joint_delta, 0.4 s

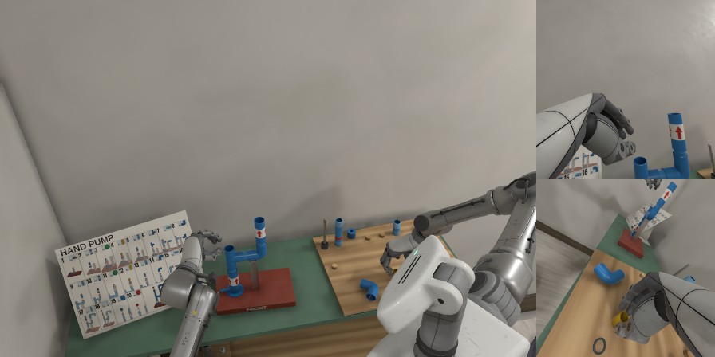R joints 54 92 -89 106 125 -20 -52, 505 -490 50, 0 0 -100, 69 72 0, 21, tips 16 33 135, 25 71 135, 7 70 136, -11 43 71. L joints 47 38 -41 98 50 -21 42, 764 31 299, 25 -76 -59, -76 22 -61, 12, tips 16 -37 134, 26 -64 135, 6 -65 135, -11 -44 71. Torso joints 721. Base. Camera -209 504 1300, 67 -46 -58, -60 -80 -6

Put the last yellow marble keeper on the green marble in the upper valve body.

R500500500500500500500479t500503500i500494500m500496500r500500500 L500500500500500500500501t500500500i500500500m500500500r500500499 B500500500
